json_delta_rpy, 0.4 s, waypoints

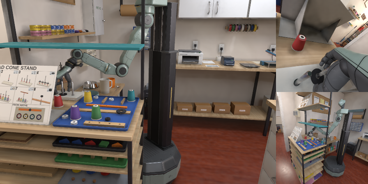R 709 -74 910, 1 0 -100, 100 0 1, 63, tips 19 15 149, 31 97 150, 8 96 150, -14 48 79. Base. Camera 1096 1293 1327, -57 -76 -31, -80 60 0

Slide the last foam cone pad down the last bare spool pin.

{"arm": {"position": {"x": -2.6, "y": 3.0, "z": 74.2}, "rotation": {"roll": -0.1, "pitch": -0.2, "yaw": 15.8}, "thumb": {"thumb_x": 0.0, "thumb_y": -0.4, "thumb_z": 0.0}, "middle": {"middle_x": 0.0, "middle_y": 1.0, "middle_z": 0.0}, "ring": {"ring_x": 0.0, "ring_y": 0.0, "ring_z": 0.1}}}
